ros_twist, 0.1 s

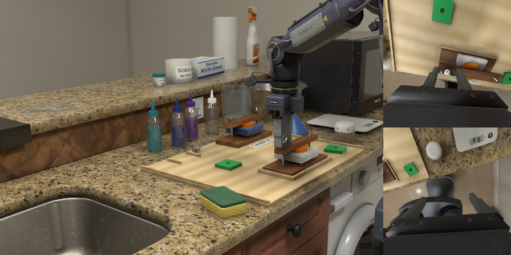R 314 -139 1125, 0 0 -100, 0 -100 0, 110. L 358 287 1011, 0 0 -100, 30 -95 0, 44. Base. Camera -446 1192 1347, 77 -59 -24, -61 -79 -2

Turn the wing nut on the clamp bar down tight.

right_twist: {linear: {x: 0.000, y: 0.000, z: 0.000}, angular: {x: 0.00, y: 0.00, z: 0.00}}
right_gripper: {position: 0.110}
left_twist: {linear: {x: 0.000, y: 0.000, z: 0.000}, angular: {x: -0.04, y: 0.01, z: 1.95}}
left_gripper: {position: 0.044}
cmd_vel: {linear: {x: 0.000, y: 0.000}, angular: {z: 0.00}}
